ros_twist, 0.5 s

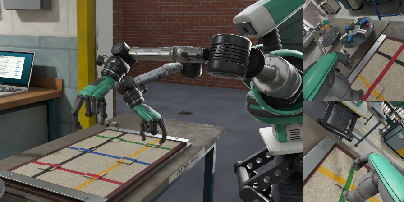R 482 41 850, -2 0 -100, -94 33 2, 61, tips 15 9 125, 24 85 125, 6 85 126, -10 40 66, -22 39 59. L 619 348 985, 1 2 -100, -65 -76 -2, 62, tips 15 -9 124, 24 -85 126, 7 -85 126, -9 -40 66, -21 -39 59. Base. Camera 306 1285 1248, 14 -97 -20, -99 -15 2

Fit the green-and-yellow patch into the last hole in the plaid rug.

right_twist: {linear: {x: -0.005, y: -0.005, z: 0.017}, angular: {x: 0.00, y: 0.00, z: -0.03}}
right_gripper: {position: 0.070}
right_thumb: {thumb_x: 0.000, thumb_y: -0.012, thumb_z: 0.000}
right_index: {index_x: 0.000, index_y: 0.012, index_z: 0.000}
right_middle: {middle_x: 0.000, middle_y: 0.012, middle_z: 0.000}
right_ring: {ring_x: 0.000, ring_y: 0.000, ring_z: 0.000}
right_little: {little_x: 0.000, little_y: 0.000, little_z: 0.000}
left_twist: {linear: {x: 0.000, y: 0.000, z: 0.000}, angular: {x: 0.00, y: 0.00, z: 0.00}}
left_gripper: {position: 0.062}
left_thumb: {thumb_x: 0.000, thumb_y: 0.000, thumb_z: 0.000}
left_index: {index_x: 0.000, index_y: 0.000, index_z: 0.000}
left_middle: {middle_x: 0.000, middle_y: 0.000, middle_z: 0.000}
left_ring: {ring_x: 0.000, ring_y: 0.000, ring_z: 0.000}
left_little: {little_x: 0.000, little_y: 0.000, little_z: 0.000}
cmd_vel: {linear: {x: 0.000, y: 0.000}, angular: {z: 0.000}}
